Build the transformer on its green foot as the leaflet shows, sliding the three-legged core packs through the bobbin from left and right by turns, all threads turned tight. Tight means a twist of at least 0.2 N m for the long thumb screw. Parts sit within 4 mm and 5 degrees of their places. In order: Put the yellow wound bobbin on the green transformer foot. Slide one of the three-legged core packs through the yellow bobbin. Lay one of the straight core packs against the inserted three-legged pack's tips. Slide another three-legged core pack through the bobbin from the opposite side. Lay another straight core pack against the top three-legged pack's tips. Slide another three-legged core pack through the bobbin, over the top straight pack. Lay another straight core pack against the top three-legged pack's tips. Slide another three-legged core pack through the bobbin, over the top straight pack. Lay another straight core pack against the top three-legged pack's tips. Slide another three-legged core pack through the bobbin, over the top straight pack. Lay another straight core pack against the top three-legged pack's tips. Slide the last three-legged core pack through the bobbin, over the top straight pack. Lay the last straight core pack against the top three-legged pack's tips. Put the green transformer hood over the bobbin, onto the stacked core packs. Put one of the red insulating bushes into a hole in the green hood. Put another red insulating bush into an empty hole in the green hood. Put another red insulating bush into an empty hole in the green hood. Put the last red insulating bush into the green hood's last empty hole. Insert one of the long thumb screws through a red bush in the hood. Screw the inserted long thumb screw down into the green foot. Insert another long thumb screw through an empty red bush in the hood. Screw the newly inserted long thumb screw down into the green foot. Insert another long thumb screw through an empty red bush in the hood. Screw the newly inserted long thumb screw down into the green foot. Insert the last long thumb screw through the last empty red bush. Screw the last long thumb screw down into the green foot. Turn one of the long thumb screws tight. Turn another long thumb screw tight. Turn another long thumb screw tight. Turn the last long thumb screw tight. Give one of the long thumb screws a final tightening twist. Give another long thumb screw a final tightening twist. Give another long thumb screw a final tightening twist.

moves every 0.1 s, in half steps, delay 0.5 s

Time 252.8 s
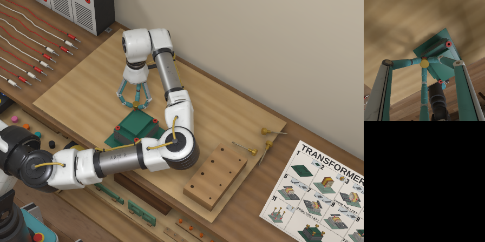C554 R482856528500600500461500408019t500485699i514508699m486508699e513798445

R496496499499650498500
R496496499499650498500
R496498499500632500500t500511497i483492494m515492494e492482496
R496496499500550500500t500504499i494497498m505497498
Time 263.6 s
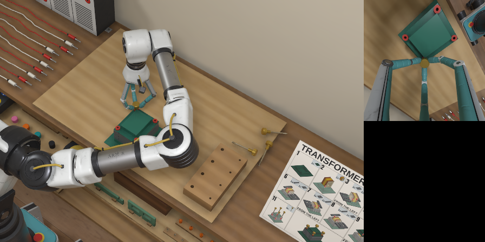C554 R482857528500600500410500544019t500484698i514509699m487508699e511793444

R498496501500364500500t500499500i503501500m499502500
R498498501500362500500t500495500i505502500m495504500
R496498501502362499500t500493500i505502500m495503500e507520502
R497498499502362499500t500495500
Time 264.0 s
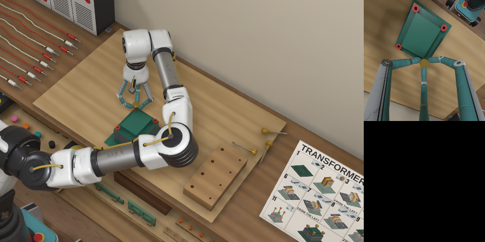C554 R482857527499600500410500543023t500482699i515510699m484508699e511793444

R497496499502362499500
R497498499500362500500e505518503
R496498501500362500500
R496498499500364500500
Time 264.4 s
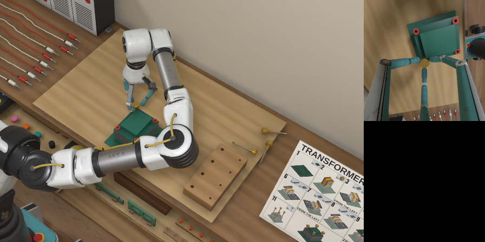C554 R482857528499600500407499463033t500477699i520512699m480512699e512796445

R496496499502364499500e504516501
R497498499502364499500
R498496501502362499500
R498496501502362499500e504518501
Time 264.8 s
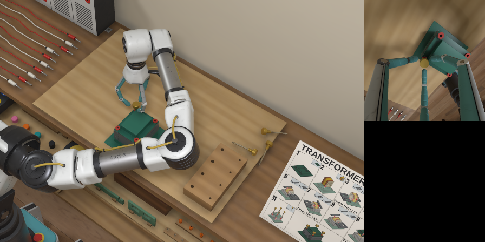C554 R482857528499600500464499407037t500475699i521513699m479512699e513798446

R497496499500362500500
R497498499500362500500t500502500i498499500m502499500
R497498499500362500500t500507500i494496500m507496500e503516503
R498498501500362500500t500500501i499499500m501499500
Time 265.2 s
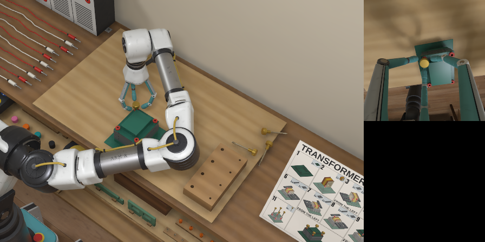C554 R482857528500600500543500410037t500475699i521513699m479512699e514801446

R497496499502362499500t500505499i493496498m507496498
R496498499502370499500t500502500i499499500m502499500e502510499
R497498499500408500500t500505500i497499501m503498501
Rt500503501i503501501m498501501
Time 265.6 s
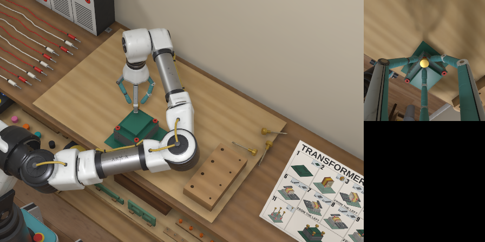C554 R482857527499600500596500471031t500478699i519511699m481511699e514804447

Rt500501500i499500500m501499500
R496498501t500506498i491495497m509495497
Rt500512495i483490494m517490493
R496498501500506500500t500519492i476486489m525486488
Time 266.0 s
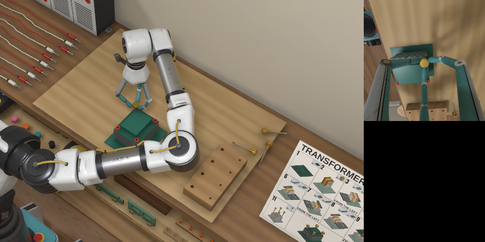C554 R482857527500600500590500544024t500482699i516509699m485509699e515805447

R498498501500538500500t500530487i463478480m539478479
R498496501500576500500t500534484i458476475m544475474
R498496501500604500500i457476475
R498496501499614498500
R498496501499616498500e498490494
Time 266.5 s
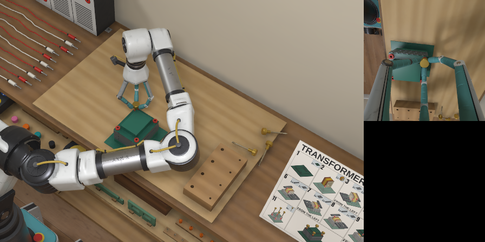C554 R482857527500600500587501550020t500484699i514508699m486507699e515805448

R498496501499616498500
R498496501502618499500
R498496501502618499500e498488488
R498496501500618500500i456477475m543473474
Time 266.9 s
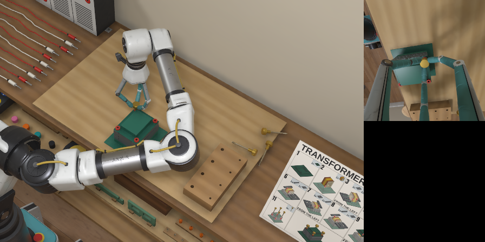C554 R482857527499600500600501509018t500485698i514507698m487507698e514805448

R498496501500614500500
R500496500500600500500
R499496498500584500500t500532486i455478475m542472474
R499496498500572500500
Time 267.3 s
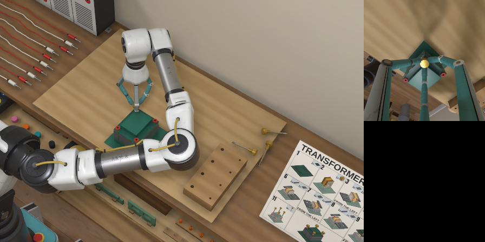C554 R482857527500600500582500443018t500486697i514507698m487508698e514802447

R499496498500564500500e498492494
R497496499500550500500i454479475
R497496499499536498500
R497496499499526498500
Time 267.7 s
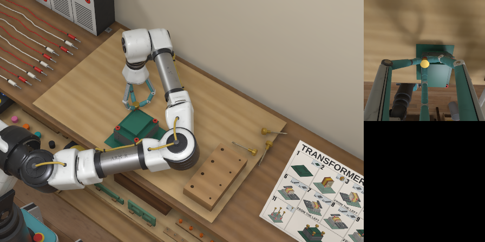C554 R482857528500600500531500405018t500486697i515507698m488508698e514801446

R497496499500522500500i453480475m541471474
R499496498500522500500
R499496498500522500500
R497496499500522500500
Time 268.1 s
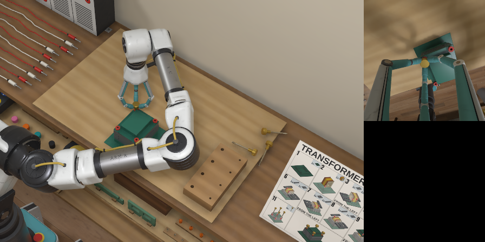C554 R482857528499600500496500400018t500486697i515507698m488509698e513799446

R497496499500522500500i453481474m541470474
R497496499502522499500
R497496499502522499500
R497496499500522500500
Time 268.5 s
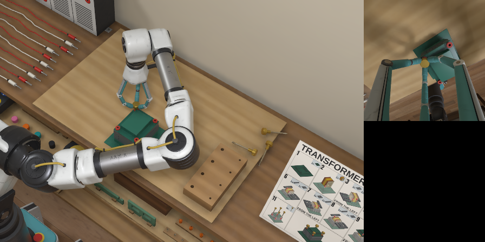C554 R482857528499600500483499402018t500485697i515507698m488508698e513799446

R497496499500522500500i452482474m540469473
R497496499500522500500
R497496499500522500500
R497496499499524498500
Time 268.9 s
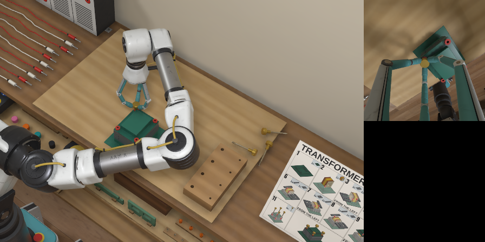C554 R482857528500600500470500404018t500486697i515507698m488508698e513799445

R497496499499524498500
R497496499500522500500
R497498499500496500500
R497498499500490500500
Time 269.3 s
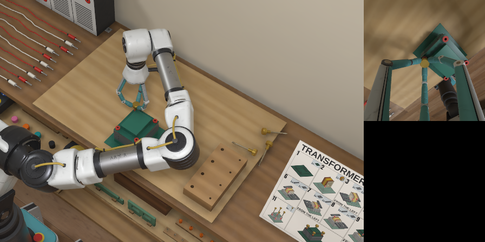C554 R482857528499600500459500409018t500485697i514509698m487508698e513799445

hold
hold
Ri455478474
Rt500524491i465483483m532476482
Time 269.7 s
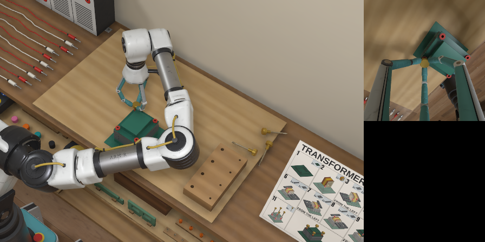C554 R482857528500600500448499415018t500485697i514509698m487508698e513799446

Rt500508498i487494496m511491496
Rt500499500i500501500m499500500
Ri501501500m499501500
Rt500499500i501501500m499501500
Rt500499500i501501500m499501500
Rt500494500i505503500m494503500
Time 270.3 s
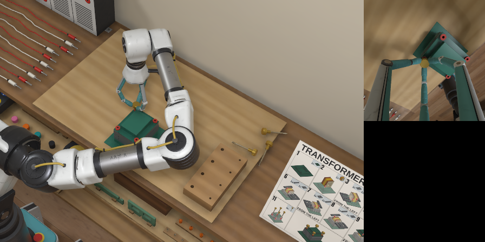C554 R482857528500600499453499412018t500485698i513509698m487507698e513799446

Rt500489500i508504500m491505500
Rt500491501
Rt500496501
R496494499i502500501
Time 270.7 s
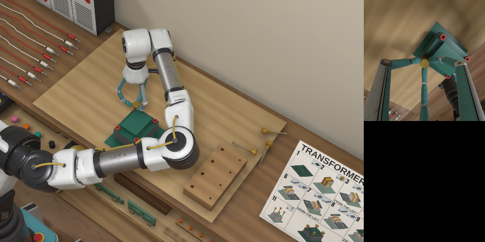C554 R482857528500600500452499412024t500482698i515511699m484509699e513799446

R496482499
R496466501
R498456501
R498456501
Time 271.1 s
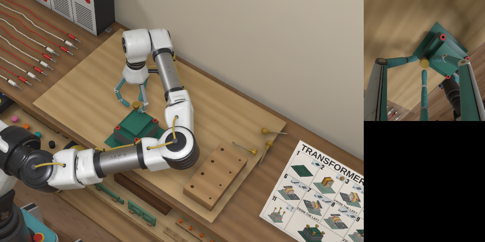C554 R482857528500600500452499412043t500472699i523515699m476514699e513799446

R497468499
hold
hold
hold
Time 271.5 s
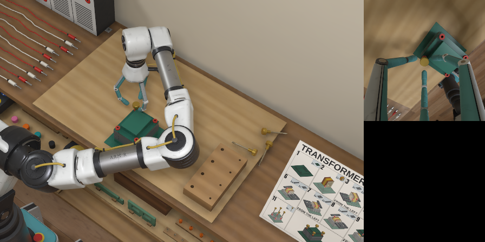C554 R482853528500600500452499412044t500472699i524514700m475514699e513797446

B500499500
B500490500
B501476500
B501462500
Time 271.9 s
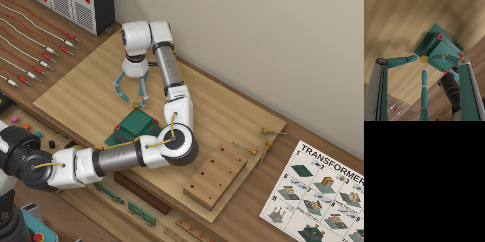C554 R482849528500600500452499412044t500472699i524514700m475514699e512796447

B501456499
B501459499
B501473499
hold
hold
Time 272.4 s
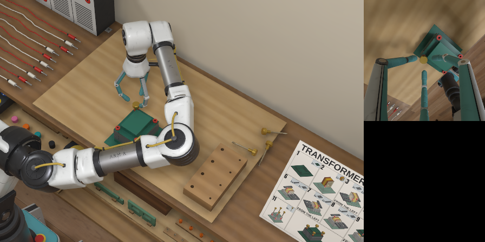C554 R486849525500600499452499412044t500472699i524514700m475514699e519796441

hold
hold
hold
hold
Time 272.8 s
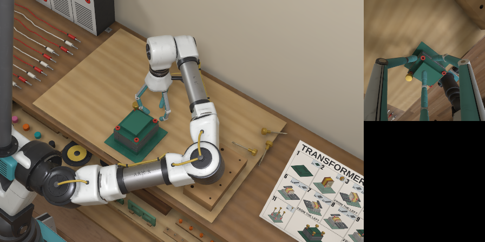C554 R502850513499600500452500412044t500472699i524514700m475514699e530796433

hold
hold
hold
hold
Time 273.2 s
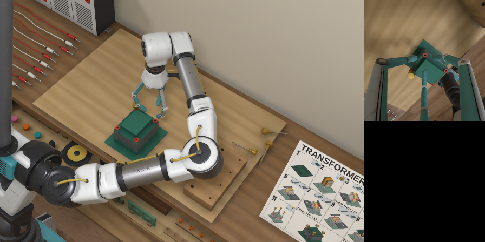C554 R497849517500600499452499412044t500472699i524514700m475514699e528796435

R498486501i499499500
R508476497t500502500i496497499m503498500
R534478495t500508499i489493497m510494498
R565488493t500500501i501500500m501500500
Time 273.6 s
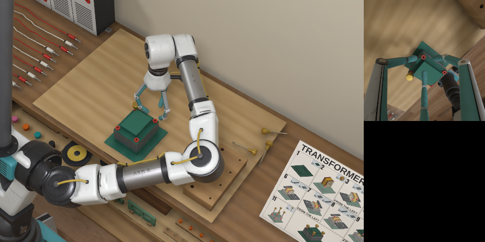C554 R500849515500600500452499412044t500472699i524514700m475514699e529796434

R598506490502500499500t500497501m497502501
R616518488
R626526485
R628528484501500497500e506524468
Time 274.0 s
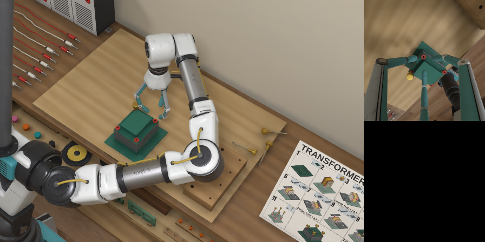C554 R500847515500600500452499412039t500474699i522512699m477513699e529796434

R630530484503500497500e504520469
R628530484
R628528486503498497500
R629528488
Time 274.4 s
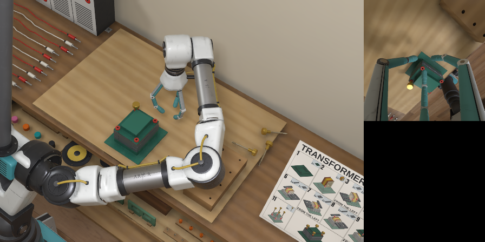C554 R517849514499600500452500412041t500473700i524513699m477514700e530800428

R628528486
R628528484503500495500
R628528484
R628528486
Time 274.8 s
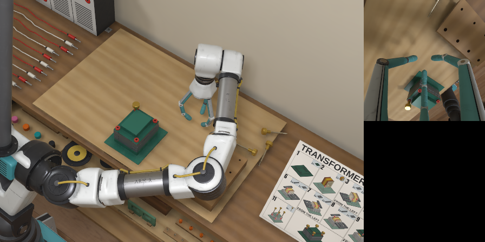C554 R540854511499600502452501412042t500473700i524513699m476514700e531803424

R628528486
R626530487503500495500
R618530488
R606530488
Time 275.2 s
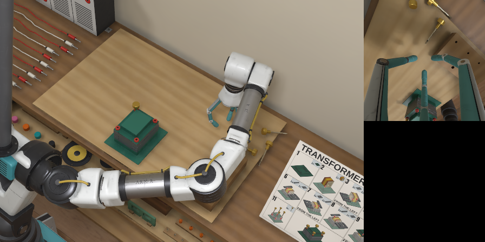C554 R563860509500600502453502412042t500473700i524513699m476514700e532806426

R573530492
R539530495
R512520498
hold
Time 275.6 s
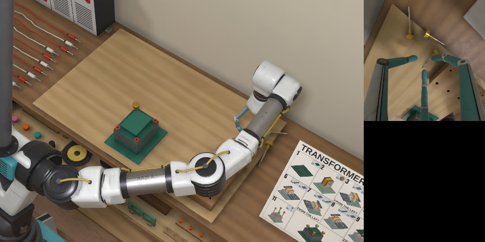C554 R586865507501600503453504412042t500472700i524513699m476514700e532808434

hold
hold
hold
hold
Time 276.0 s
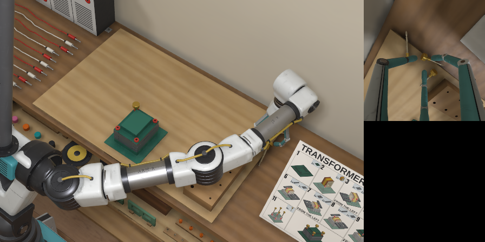C554 R599871505502600504453504412042t500472700i524513699m476514700e532811441

hold
R495494497
hold
hold
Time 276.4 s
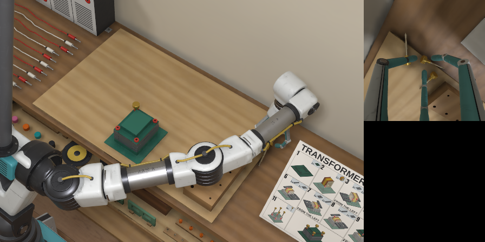C554 R599872506503600504453505412042t500472700i524513699m476514700e532811441

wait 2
R496506499502498499500
R493518498
R493530498
R493536498502500499500
R494536500
R494528500
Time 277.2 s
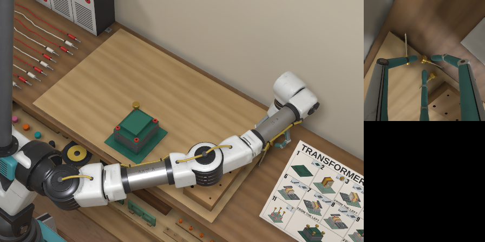C554 R599872505503600504453505412042t500472700i524513699m476514700e532811441

R496516499
hold
hold
Rt500504500i497499500m503499500
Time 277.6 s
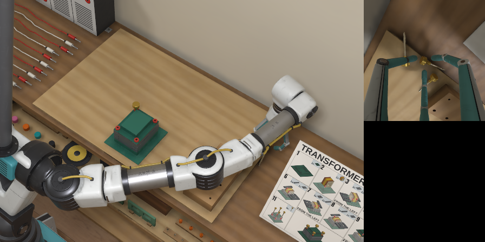C554 R599877505503600505454506412042t500472700i524513699m476514700e532814438

Rt500509500i493496500m507496500
Rt500513500i490494500m510494500
Rt500513500i490494500m510494500
Rt500506500i496498500m504497500
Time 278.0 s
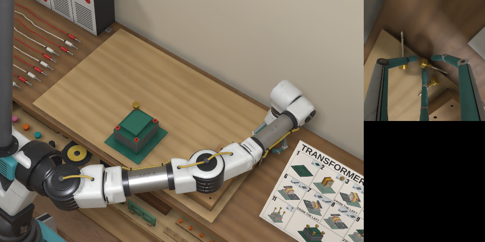C554 R599881505503600505454506412042t500472700i524513699m476514700e533815438

Rt500502499
Rt500508496i491494496m508495496
Rt500514494i484489493m516490493
Rt500517494i479487491m520487491
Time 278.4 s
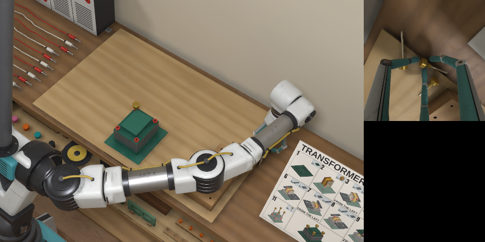C554 R599881505503600505454506412022t500484700i515509700m485509700e533815438

Rt500517494i484488493m516487493
Rt500514495i488489494m512489494
Rt500511496i491491496m509490496
Rt500512496
